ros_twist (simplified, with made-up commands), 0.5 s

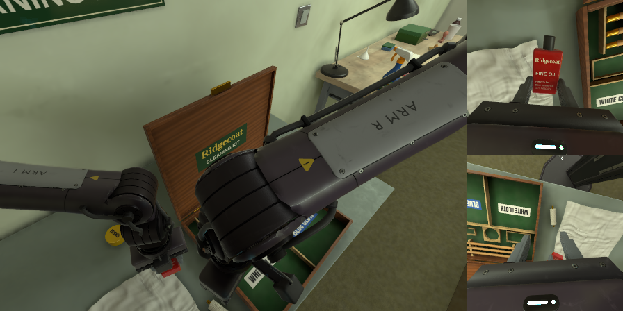R 259 0 239, -1 -1 -100, -84 54 0, 55. L 328 164 98, 0 0 -100, 41 -91 0, 45. Base. Head 0 46. Camera 136 1 689, 70 0 -72, 0 -100 0

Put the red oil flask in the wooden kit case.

right_twist: {linear: {x: 0.000, y: -0.001, z: 0.000}, angular: {x: 0.00, y: 0.00, z: 0.00}}
right_gripper: {position: 0.055}
left_twist: {linear: {x: 0.033, y: -0.091, z: -0.005}, angular: {x: 0.00, y: 0.00, z: -0.70}}
left_gripper: {position: 0.037}
cmd_vel: {linear: {x: 0.000, y: 0.000}, angular: {z: 0.000}}
head: {pan: 0.00, tilt: 0.00}
